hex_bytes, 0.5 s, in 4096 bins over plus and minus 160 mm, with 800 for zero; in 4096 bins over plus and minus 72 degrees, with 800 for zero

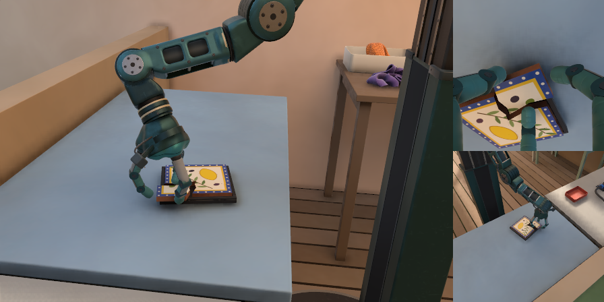R -104 416 783, 5 99 14, -66 -7 74, 58, tips 0 -37 152, 32 18 152, -33 19 152. Base. Camera 452, 1 39 92, 100 -3 0

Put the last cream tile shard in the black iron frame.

7B78108027FF78C9359B7800800800800800800800800800800800800
